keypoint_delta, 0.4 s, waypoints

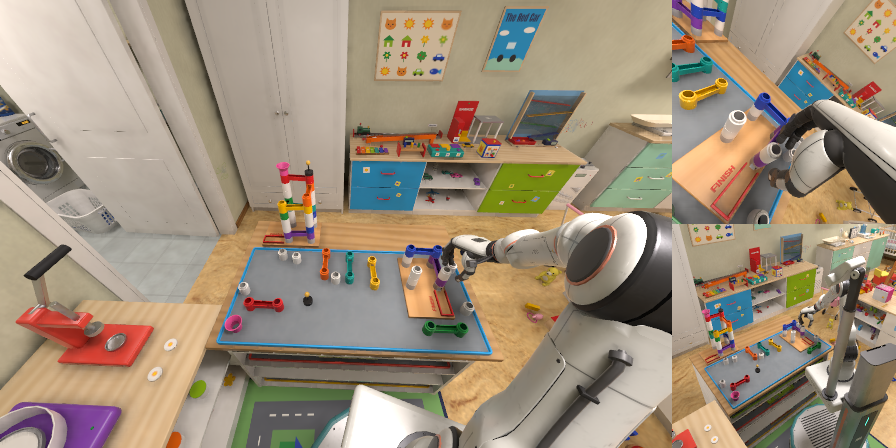R 427 687 506, 0 100 1, -14 -1 99, 50, tips 21 31 176, 34 102 178, 9 102 178, -14 58 91, -30 56 80. Base. Camera 1634, 0 68 74, 100 0 0

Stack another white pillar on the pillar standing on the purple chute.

R541522453500500493499501502t500500500i500500500m500499500r500500503l500500504 B500500500
